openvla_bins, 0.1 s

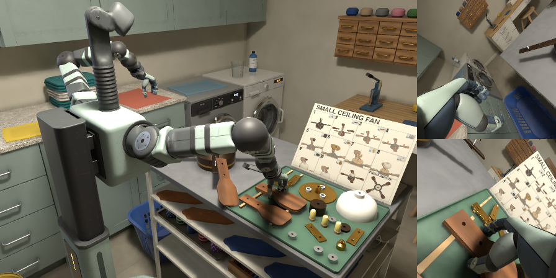R 254 201 1189, 1 91 42, 72 -30 63, 58, tips 13 4 104, 20 74 105, 5 75 106, -8 34 55. L -281 -218 1507, 2 91 42, -59 35 -73, 48, tips 13 -9 104, 17 -70 106, 4 -70 105, -10 -71 103. Base. Camera 712, -1 -91 -42

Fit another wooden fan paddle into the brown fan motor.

128 128 128 128 128 128 160 128 130 128 128 126 128 128 126 128 128 128 128 128 128 128 128 128 128 152 128 128 128 128 128 128 128 128 128 128 128 128 128 128 128
